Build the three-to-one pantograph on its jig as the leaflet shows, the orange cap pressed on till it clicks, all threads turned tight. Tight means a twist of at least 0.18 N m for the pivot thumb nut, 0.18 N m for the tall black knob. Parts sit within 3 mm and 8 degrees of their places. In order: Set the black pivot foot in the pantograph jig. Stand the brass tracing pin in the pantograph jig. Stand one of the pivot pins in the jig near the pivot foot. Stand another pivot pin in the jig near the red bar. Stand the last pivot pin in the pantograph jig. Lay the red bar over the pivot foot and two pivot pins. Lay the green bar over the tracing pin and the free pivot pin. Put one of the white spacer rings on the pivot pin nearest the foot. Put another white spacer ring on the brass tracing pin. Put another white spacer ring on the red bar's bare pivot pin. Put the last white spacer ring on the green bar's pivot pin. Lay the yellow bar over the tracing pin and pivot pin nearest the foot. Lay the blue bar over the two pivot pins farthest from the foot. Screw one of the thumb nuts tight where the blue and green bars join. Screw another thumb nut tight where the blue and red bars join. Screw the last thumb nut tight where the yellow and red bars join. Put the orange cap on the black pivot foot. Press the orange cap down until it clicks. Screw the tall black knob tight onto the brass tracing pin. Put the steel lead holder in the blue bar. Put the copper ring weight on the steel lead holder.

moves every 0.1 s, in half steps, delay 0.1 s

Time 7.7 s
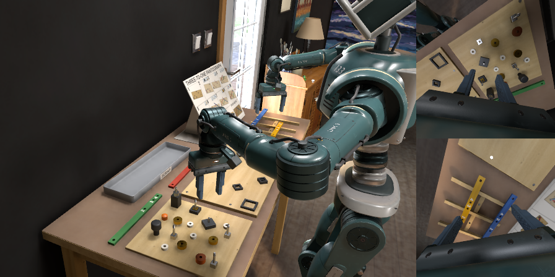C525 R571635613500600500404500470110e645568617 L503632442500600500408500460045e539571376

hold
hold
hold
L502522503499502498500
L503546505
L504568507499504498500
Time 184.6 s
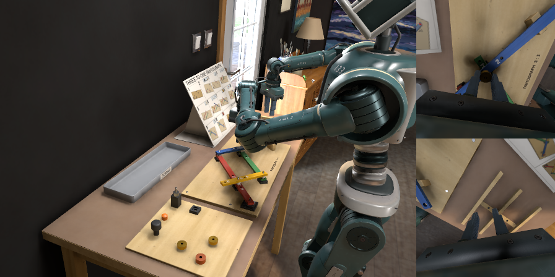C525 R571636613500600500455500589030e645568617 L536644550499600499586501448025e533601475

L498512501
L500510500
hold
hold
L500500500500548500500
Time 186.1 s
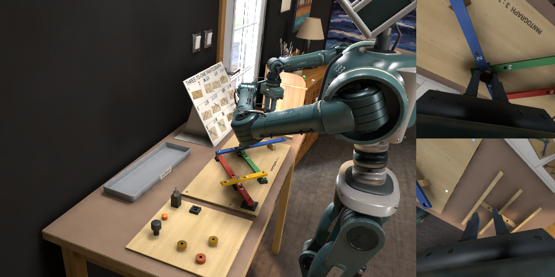C525 R571636613500600500455500589030e645568617 L536646550499600499481499402025e529595475

L501500502500600500500
L501500502502614499500
L501500502502612499500
L501500502500586500500
L501500502500558500500
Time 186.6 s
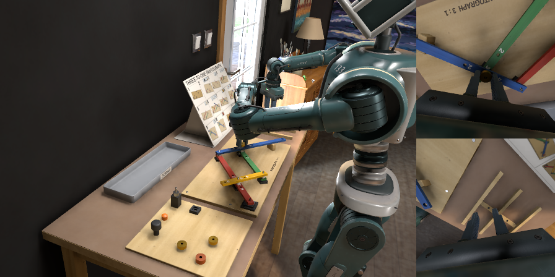C525 R571636613500600500455500589030e645568617 L536646550499600499412499453025e527590475

L501500502500542500500
L501500502502540499500e494488499
L501500502502538499500
L501500502502544499500
L501500502500570500500
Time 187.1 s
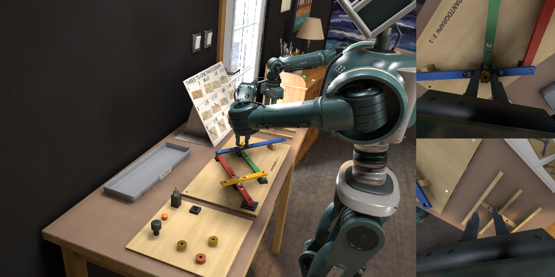C525 R571636613500600500455500589030e645568617 L536647550499600499400499491025e526588475

L501500502500600500500
L501498502502614499500
L501498502502618499500
L500500500502618499500e494482501
L501500502501618502500
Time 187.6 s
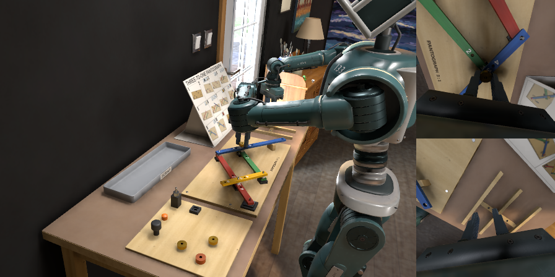C525 R571636613500600500455500589030e645568617 L536647550499600499434500575025e525585476

L501498502501618502500
L501498502500614500500
L499498503502586499500
L499498503502558499500
L499498503503542501500
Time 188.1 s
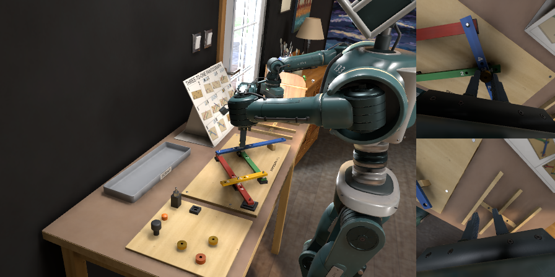C525 R571636613500600500455500589030e645568617 L536647550499600498519502598025e525582477

L499498503503540501500e496492498
L499498503503538501500
L499500503502544499500
L499500503502570499500
L499500503503600501500
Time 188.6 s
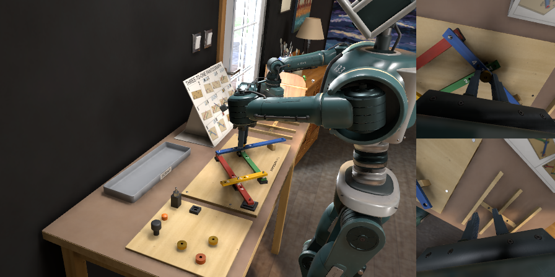C525 R571636613500600500455500589030e645568617 L536647549499600498556502583025e525581477

L501498502503614501500e496484500
L501498502502610499500
L501498502502570499500
L501498502502528499500
hold
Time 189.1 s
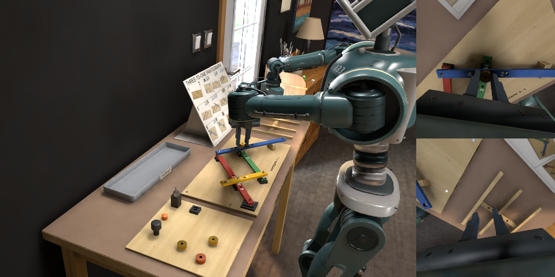C525 R571636613500600500455500589030e645568617 L536647549499600498599502517025e524579477

hold
L501500502502448499510
L501500502502398499506
L500500500500378500500
L499502498498376501500e502506499
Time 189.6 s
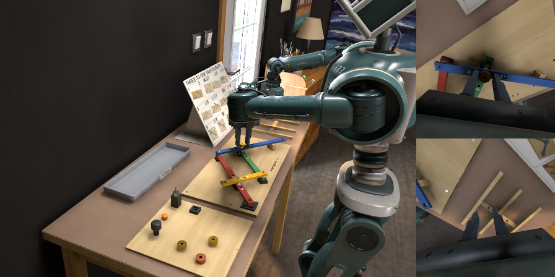C525 R571636613500600500455500589030e645568617 L536647550499600499581501558031e524581476

L500500500500376500500
L500500500500376500500
L499500498499376498500
L499502498499376498500e502510499
L498500501500376500500
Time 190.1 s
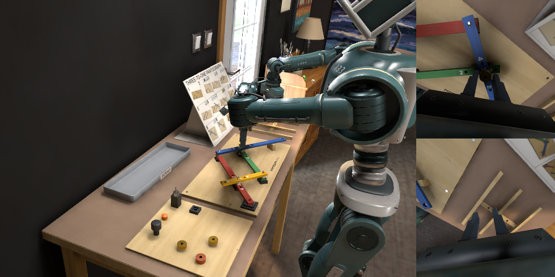C525 R571636613500600500455500589030e645568617 L536647550499600499494501600031e525583476

L500500500498376501500
L502500499500376500500
L500500500500378500500
L500500500500378500500e504512500
L500502500499376498500
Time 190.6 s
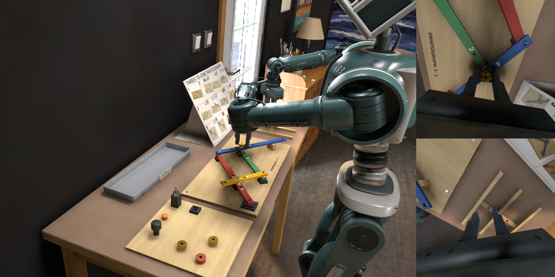C525 R571636613500600500455500589030e645568617 L536647550499600499404499527031e526588475

L500500500500376500500
L499500498499376498500
L500500500500376500500e504514500
L500502500498376501500
L500500500500376500500
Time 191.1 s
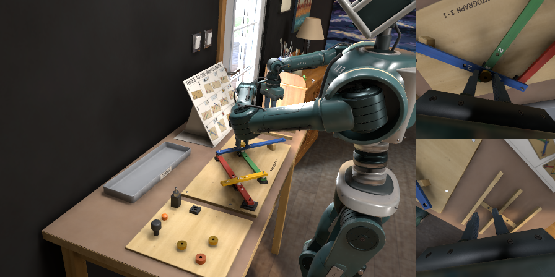C525 R571636613500600500455500589030e645568617 L536647550499600499434499425031e528592475

L500500500500376500500
L499502498500376500500
L500502500500378500500e512518500
L500500500500378500500
L500500500500394500488
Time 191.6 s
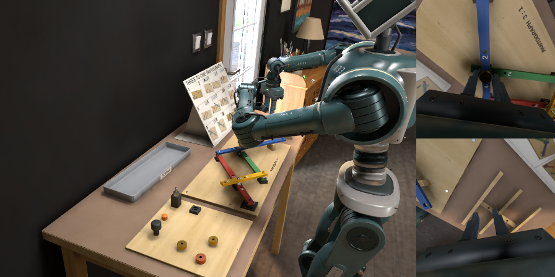C525 R571636613500600500455500589030e645568617 L536647550499600499539500408031e531598475

L500500500500476500500
L500500500500566500500
L500500500500614500492e483474499
L500500500500624500500
L500500500500624500500
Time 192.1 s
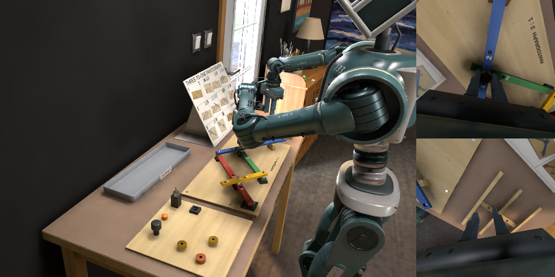C525 R571636613500600500455500589030e645568617 L536647550499600499516499401023e529595475

L500498500500622500500
L501498502500622500500e488474500
L501498502500624500500
L501498502502624499500
L501498502502624499500
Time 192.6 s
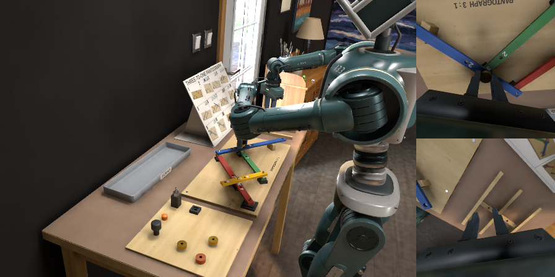C525 R571636613500600500455500589030e645568617 L536647550499600499418498443023e527590475

L501498502502624499500
L501498502500624500500e494478501
L501498502500624500500
L501498502502624499500
L501498502502624499500
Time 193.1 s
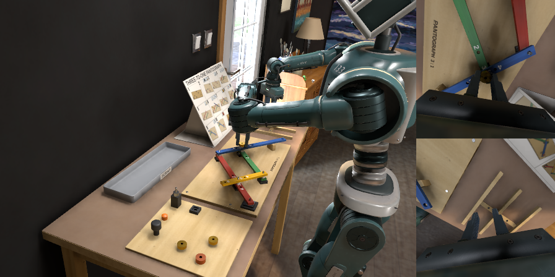C525 R571636613500600500455500589030e645568617 L536647550499600498413500549023e526586476

L501498502502624499500e495482503
L501498502503624501500
L501498502503624501500
L501498502502624499500
L502498503502624499500e498486504
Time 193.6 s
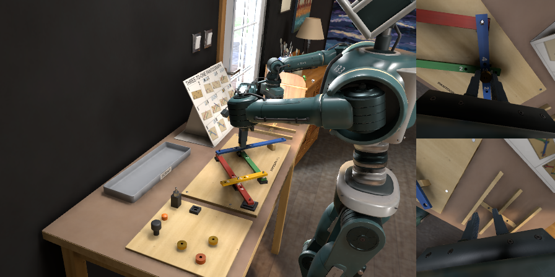C525 R571636613500600500455500589030e645568617 L536647549499600499495501600023e525583476

L502500503502624499500
L502500503502624499500
L502500503502626499500
L502500503502616499500e498488501
L502500503502574499500
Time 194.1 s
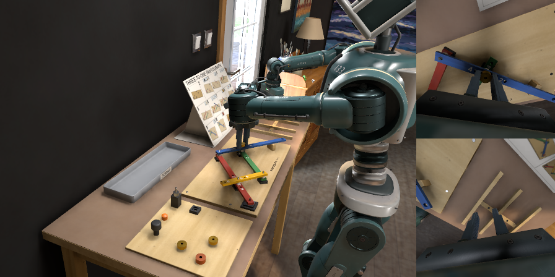C525 R571636613500600500455500589030e645568617 L536647550498600498593502538023e524579477

L501498502502530499500
hold
hold
L501500502502448499510
L501500502502398499508
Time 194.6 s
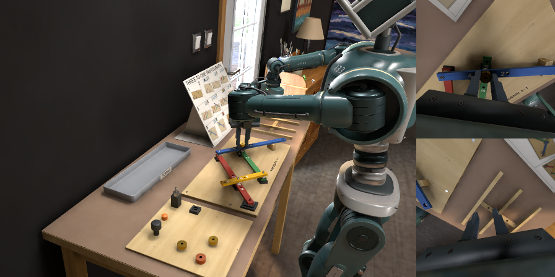C525 R571636613500600500455500589030e645568617 L536647550498600498599502515023e524579477

L499500498500378500500
L499500498500376500500e500508496
L499502498500376500500
L500500500500376500500
L500500500499376498500e502510499
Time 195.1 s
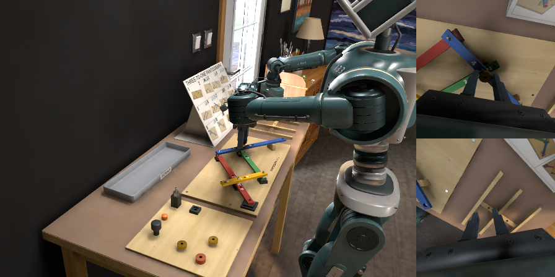C525 R571636613500600500455500589030e645568617 L536647550499600499527501596031e525582476

L500502500499378498500
L500500500498378501500
L500500500498376501500
L500500500500376500500e503512498
L499502498500376500500
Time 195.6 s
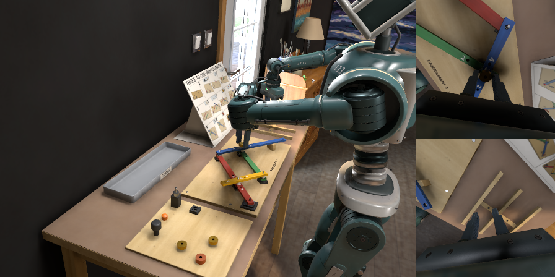C525 R571636613500600500455500589030e645568617 L536647550499600499425500566031e526586476

L499500498500376500500
L500500500500376500500e503514498
L500500500500376500500
L500500500499376498500
L502500499499376498500
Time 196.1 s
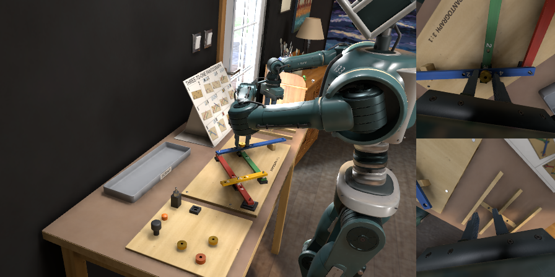C525 R571636613500600500455500589030e645568617 L536647550499600499408499461031e527590475

L500500500500378500500e506516499
L500502500500378500500
L499502498500376500500
L500502500500376500500
L500500500498376501500e513518501
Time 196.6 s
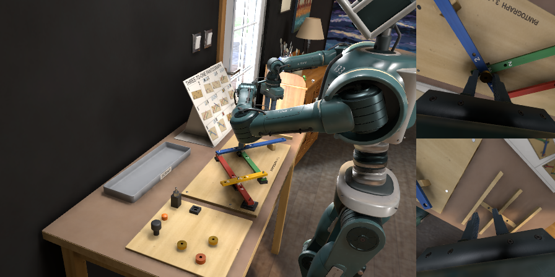C525 R571636613500600500455500589030e645568617 L536647550499600499495499400031e529596475

L500500500498376501500
L500500500500392500487
L500500500500476500500
L500500500500568500500
L500500500500614500500e483474499
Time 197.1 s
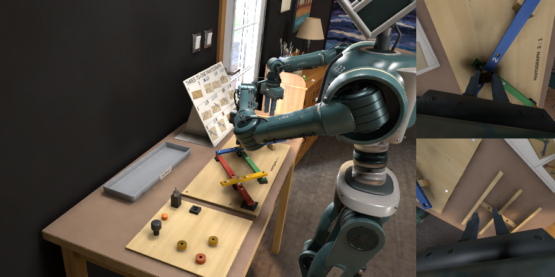C525 R571636613500600500455500589030e645568617 L536647550499600499557500418025e531598475

L500500500502624499500
L501500502502624499500
L501498502500624500490
L501498502500624500500e489474502
L501498502502624499500
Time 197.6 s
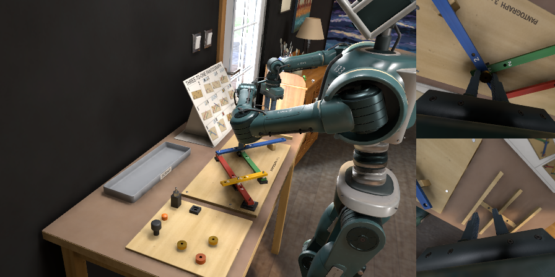C525 R571636613500600500455500589030e645568617 L536647550499600499451498413025e528592475

L501498502502624499500
L501498502502624499500
L501498502502624499500e493478504
L501498502502624499500
L501498502501624502500
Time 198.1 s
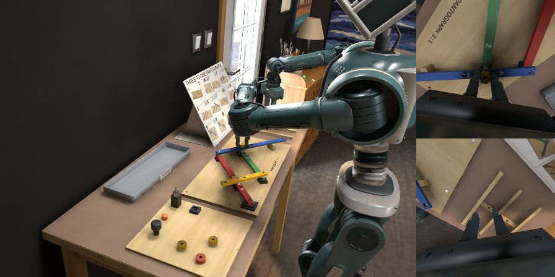C525 R571636613500600500455500589030e645568617 L536647550499600499400499507024e526587476

L501498502501622502500
L501498502500624500500e497484502
L501498502502624499500
L501498502502624499500
L500500500503624501500e494486499
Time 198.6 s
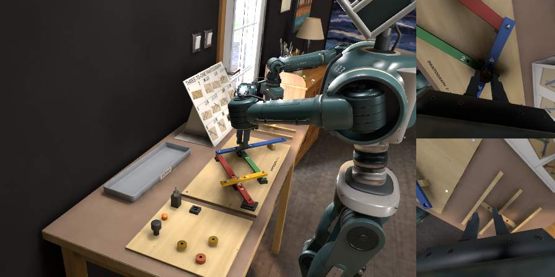C525 R571636613500600500455500589030e645568617 L536647550499600498463501593024e525584476

L499500503503624501500
L499498503503624501500
L499498503502624499500
L501500502502624499500e498486504
L501500502503624501500
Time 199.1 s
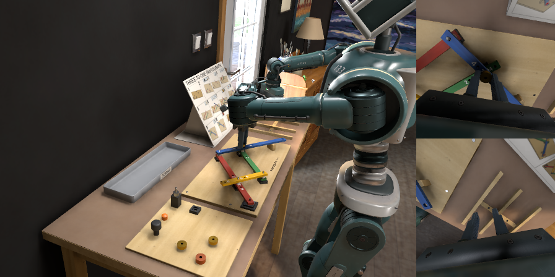C525 R571636613500600500455500589030e645568617 L536647550499600498567502574024e524580477

L501500502503616501500
L501500502502574499500
L501498502500528500500
hold
hold
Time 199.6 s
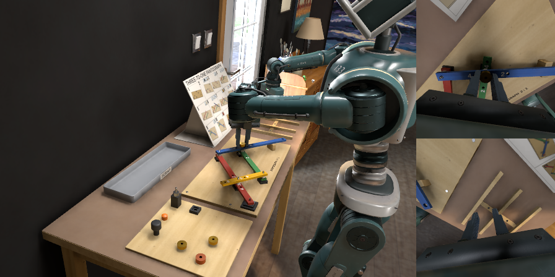C525 R571636613500600500455500589030e645568617 L536647550498600499599502516024e524579477

L500500500502450499510
L500500500502400499507e499504498
L500500500499378498500
L500500500499378498500
L500502500500376500500
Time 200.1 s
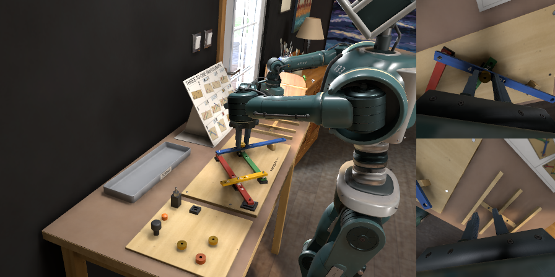C525 R571636613500600500455500589030e645568617 L536647550499600499574501567031e524580477

L499502498500376500500e501508497
L499500498500376500500
L499500498499376498500
L502500499499376498500
L500500500498376501500e504508502
